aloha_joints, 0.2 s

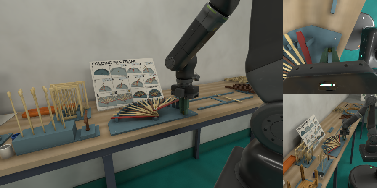R joints 6 20 115 0 46 88, 371 -101 16, -1 0 -100, -100 7 1, 12. Torso joints 334. Base. Camera 97 425 266, 70 -67 -27, -70 -71 -6
[0.110, 0.346, 2.002, -0.005, 0.799, 1.530, 0.11, 0.334, 0.000, 0.000, 0.000]

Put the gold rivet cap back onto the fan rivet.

[0.105, 0.304, 1.981, -0.005, 0.861, 1.535, 0.06, 0.334, 0.000, 0.000, 0.000]
